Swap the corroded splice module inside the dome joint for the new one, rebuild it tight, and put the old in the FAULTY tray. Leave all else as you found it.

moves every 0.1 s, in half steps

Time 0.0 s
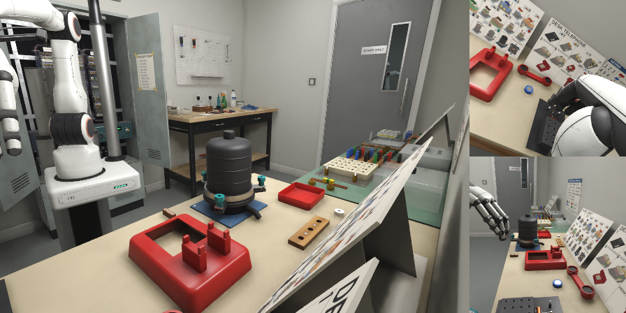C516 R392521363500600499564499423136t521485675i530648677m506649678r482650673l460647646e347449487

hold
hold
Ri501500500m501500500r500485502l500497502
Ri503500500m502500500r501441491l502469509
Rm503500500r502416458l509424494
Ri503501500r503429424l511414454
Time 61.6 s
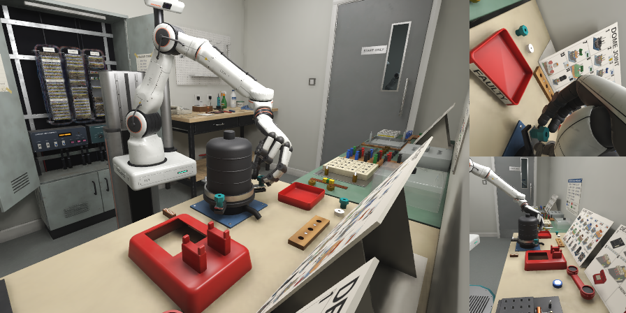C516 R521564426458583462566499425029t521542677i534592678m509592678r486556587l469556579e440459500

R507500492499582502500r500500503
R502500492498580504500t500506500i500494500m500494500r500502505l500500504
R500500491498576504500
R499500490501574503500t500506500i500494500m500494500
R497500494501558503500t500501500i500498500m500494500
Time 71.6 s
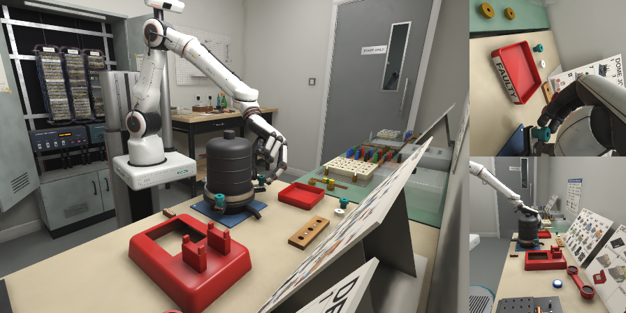C516 R521564426471582451586500449026t522543676i534590678m509590678r486558583l469558575e428453502

R499496497500514500500t500499500i500502500r500500502l501500502
R504496493500546500500t500499500r500499503l501499505
R508498493500570500500t500498500r499501506l501499506
R510500494499580502500r499501505l501499506
R507498492498582504500r500500506l501499504
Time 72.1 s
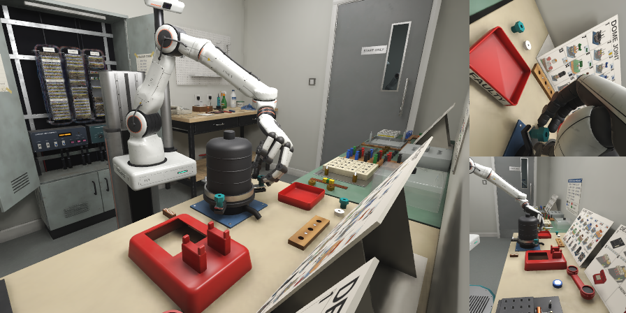C516 R522564426453583469555500416029t522541676i534592678m509592678r486558589l470556581e443460499

R504498493498580504500t500501500i499498500m500498500r500499505l500499503
R502498492499578502500t500504500i499495500m500496500
R500500491499576502500i500495500m500496500l500500501
R499500490498572504500i500495500m500496500
R498500495500548504500t499503500i500501500m500496500
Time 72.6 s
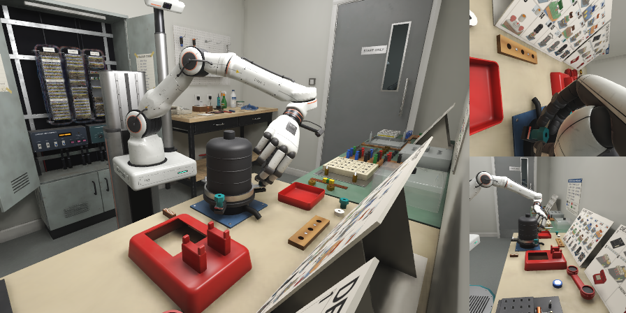C516 R522564425444583508486500401022t522544676i534588678m509588678r486557594l470555585e464480489

R497502501501518503500t500498500m500496500
R496498503t501500500i500497499m500499500
R497498501500496500500t501505499i499493499m500497499r500501498l500500498
R498498504500474500500t501512497i499491498m500494497r500500496l501500496
R495498509500446500500t501514497i499491498m500493497r500500496l501501496
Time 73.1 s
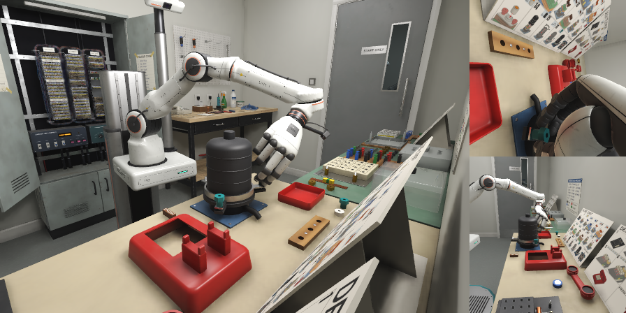C516 R522565425443582508486500401019t522546676i534587678m509586678r486557592l470556583e465481489

R496496512500432500500t501514496i499491497r500500496l501501496
R494496511501426498500r500500496l501501496
R492498511501422498500t500512496r500501496
R492498511500418496500r500501496l500501497
R490498510500418496500r500501496l500501497
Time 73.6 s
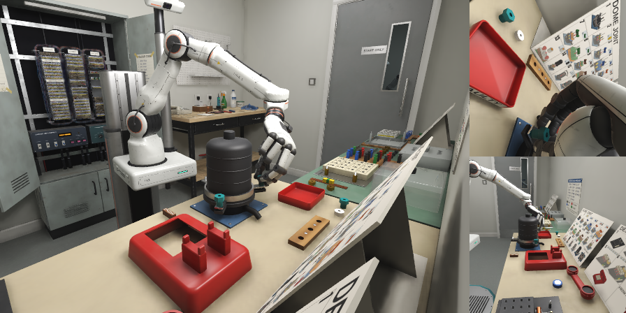C516 R522564426450581469553500415018t522546676i534586678m509585677r486558585l470557577e445461499

R488498509502420496500
R487498507502430496500t500508498i499494499m500497499
R490498506502460496500t500502500i500499500m500499500r500500501l500500501
Rt500499500i500501500m500501500r500500502
Rt500498500i500501499m500501499
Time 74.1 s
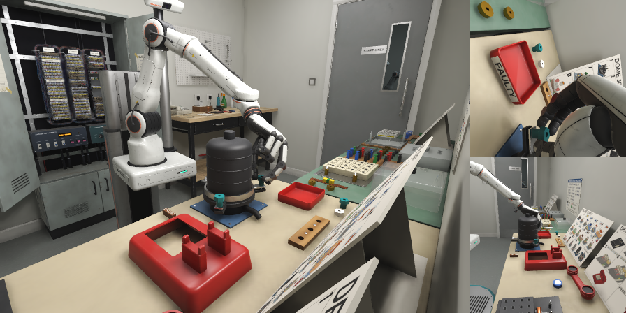C516 R521564426470582450586500449020t522546676i535588679m509586678r486558584l469558576e428453502

R498498499503510499500t500498499i500501499m500502499
R502498496500540500500t500497500i500502500m500502500
R507498495500568500500t500498500i500502500m500502500
R510498494499578502500
R507498492499580502500i500502500m500503500r500500502l500499502
